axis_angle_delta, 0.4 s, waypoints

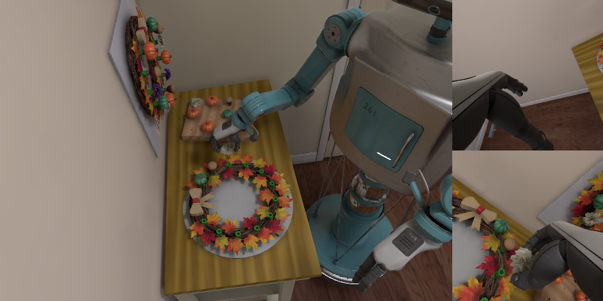R 431 -337 155, 0 0 -100, 77 -63 0, 47, tips 15 15 124, 21 78 125, 4 77 125. L 421 250 357, 0 0 -100, -100 0 0, 96, tips 15 12 123, 21 -106 124, 4 -106 125. Base. Camera 743 291 1046, -27 -55 -79, -83 55 -10

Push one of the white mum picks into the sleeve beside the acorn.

right position: 0.0 0.0 -4.2; gripper: 4.6; thumb: 0.0 0.1 0.0; index: 0.0 0.0 0.0; middle: 0.0 -0.1 0.0
left position: 0.0 0.0 0.0
base: 0.0 0.0 0.0
